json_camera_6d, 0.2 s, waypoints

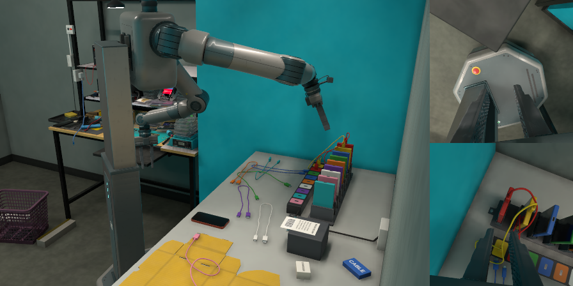R 507 -76 1805, 40 89 22, -22 33 -92, 25. L -367 127 2173, 6 99 12, 97 -9 24, 40. Base. Camera 1605, 0 -94 -35
{"right": {"position": [0.507, -0.076, 1.805], "rotation": [0.890, -0.321, -0.325, -0.217, 0.329, -0.919], "gripper": 0.025}, "left": {"position": [-0.367, 0.127, 2.173], "rotation": [-0.250, -0.105, 0.963, 0.966, -0.090, 0.241], "gripper": 0.040}, "base": [0.000, 0.000, 0.000]}

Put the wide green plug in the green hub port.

{"right": {"position": [0.462, -0.044, 1.814], "rotation": [0.978, -0.207, 0.027, 0.098, 0.343, -0.934], "gripper": 0.025}, "left": {"position": [-0.367, 0.127, 2.173], "rotation": [-0.250, -0.105, 0.963, 0.966, -0.089, 0.241], "gripper": 0.040}, "base": [0.000, 0.000, 0.000]}
